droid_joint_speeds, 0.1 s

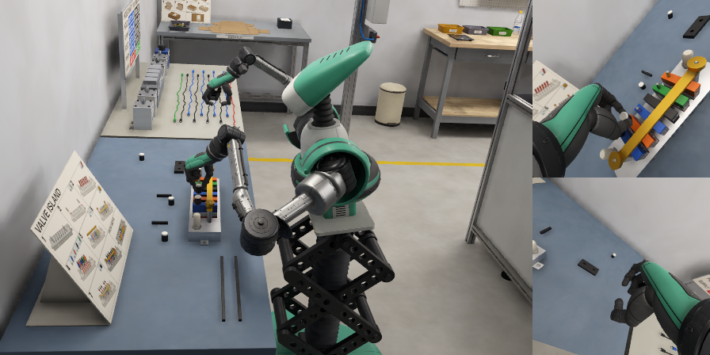R joints 116 105 -72 123 94 -85 19, 379 -419 224, 0 2 -100, 100 0 0, 16, tips 17 25 106, 17 68 108, 7 44 74, -10 40 66, -21 39 59. L joints 74 40 -54 129 54 -95 53, 441 47 121, 1 -2 -100, -94 35 -2, 4, tips 21 -32 124, 16 -57 125, 7 -45 63, -10 -43 56, -22 -42 51. Torso joints 214. Base. Camera 421 1564 897, -11 -89 -44, -99 9 7

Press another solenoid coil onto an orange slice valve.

[0.00, -0.01, 0.01, 0.00, 0.00, -0.01, 0.01, 0.83, 0.000, 0.000, 0.000, 0.000, 0.000, 0.000, 0.000, 0.000, 0.000, 0.000, 0.000, 0.000, 0.000, 0.000, 0.000, -0.07, 0.05, -0.02, 0.05, -0.05, 0.05, 0.01, 1.00, 0.000, 0.000, 0.000, 0.000, 0.000, 0.000, 0.000, 0.000, 0.000, 0.000, 0.000, 0.000, 0.000, 0.000, 0.000, -0.001, 0.000, 0.000, 0.00]
